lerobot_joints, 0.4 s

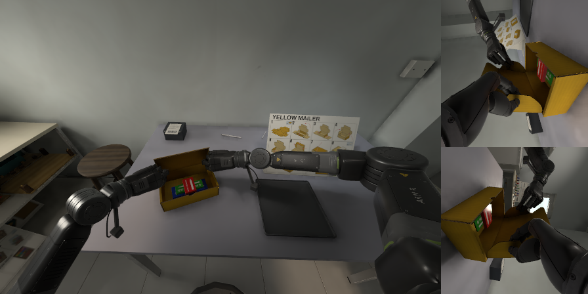R joints 85 54 -100 107 -58 5 75, 544 -93 146, 79 29 -54, -24 96 17, 0, tips 16 40 123, 23 53 125, 5 52 125, -10 43 56, -22 42 51. L joints 25 33 -24 118 56 -48 -74, 520 101 147, 84 -15 -52, 7 98 -16, 0, tips 14 -42 122, 23 -54 126, 5 -53 124, -10 -43 56, -22 -41 51. Torso joints 244. Base. Head -15 36. Camera 119 -23 592, 73 -20 -65, -25 -97 2
{"right_j1.pos": 84.6, "right_j2.pos": 53.9, "right_j3.pos": -99.9, "right_j4.pos": 106.9, "right_j5.pos": -57.9, "right_j6.pos": 5.1, "right_j7.pos": 74.6, "right_grip.pos": 0, "right_thumb_x.pos": 15.6, "right_thumb_y.pos": 40.3, "right_thumb_z.pos": 123.3, "right_index_x.pos": 23.3, "right_index_y.pos": 52.6, "right_index_z.pos": 124.6, "right_middle_x.pos": 5.3, "right_middle_y.pos": 51.5, "right_middle_z.pos": 124.6, "right_ring_x.pos": -9.9, "right_ring_y.pos": 42.8, "right_ring_z.pos": 56.1, "right_little_x.pos": -21.9, "right_little_y.pos": 41.8, "right_little_z.pos": 50.9, "left_j1.pos": 25.3, "left_j2.pos": 32.9, "left_j3.pos": -23.5, "left_j4.pos": 118.0, "left_j5.pos": 56.1, "left_j6.pos": -48.0, "left_j7.pos": -73.8, "left_grip.pos": 0, "left_thumb_x.pos": 14.2, "left_thumb_y.pos": -42.2, "left_thumb_z.pos": 122.1, "left_index_x.pos": 23.4, "left_index_y.pos": -54.4, "left_index_z.pos": 125.6, "left_middle_x.pos": 5.2, "left_middle_y.pos": -53.2, "left_middle_z.pos": 124.0, "left_ring_x.pos": -10.3, "left_ring_y.pos": -42.9, "left_ring_z.pos": 56.2, "left_little_x.pos": -21.9, "left_little_y.pos": -41.4, "left_little_z.pos": 50.8, "t1.pos": 244.3, "forward.pos": 0.0, "left.pos": 0.0, "turn_left.pos": 0.0, "pan.pos": -14.6, "tilt.pos": 35.6}

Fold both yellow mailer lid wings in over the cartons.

{"right_j1.pos": 95.8, "right_j2.pos": 52.4, "right_j3.pos": -115.2, "right_j4.pos": 110.6, "right_j5.pos": -57.4, "right_j6.pos": -5.0, "right_j7.pos": 79.0, "right_grip.pos": 0, "right_thumb_x.pos": 17.1, "right_thumb_y.pos": 70.3, "right_thumb_z.pos": 108.3, "right_index_x.pos": 19.5, "right_index_y.pos": 36.9, "right_index_z.pos": 116.9, "right_middle_x.pos": 4.7, "right_middle_y.pos": 35.6, "right_middle_z.pos": 114.6, "right_ring_x.pos": -10.1, "right_ring_y.pos": 42.6, "right_ring_z.pos": 56.0, "right_little_x.pos": -21.6, "right_little_y.pos": 41.8, "right_little_z.pos": 50.8, "left_j1.pos": 26.4, "left_j2.pos": 34.8, "left_j3.pos": -24.1, "left_j4.pos": 116.1, "left_j5.pos": 62.9, "left_j6.pos": -46.5, "left_j7.pos": -79.2, "left_grip.pos": 0, "left_thumb_x.pos": 19.4, "left_thumb_y.pos": -71.6, "left_thumb_z.pos": 106.9, "left_index_x.pos": 18.9, "left_index_y.pos": -32.4, "left_index_z.pos": 114.6, "left_middle_x.pos": 5.3, "left_middle_y.pos": -45.3, "left_middle_z.pos": 120.3, "left_ring_x.pos": -10.6, "left_ring_y.pos": -42.4, "left_ring_z.pos": 55.8, "left_little_x.pos": -21.5, "left_little_y.pos": -41.4, "left_little_z.pos": 50.7, "t1.pos": 244.3, "forward.pos": -0.1, "left.pos": 0.0, "turn_left.pos": 0.0, "pan.pos": -14.5, "tilt.pos": 35.6}
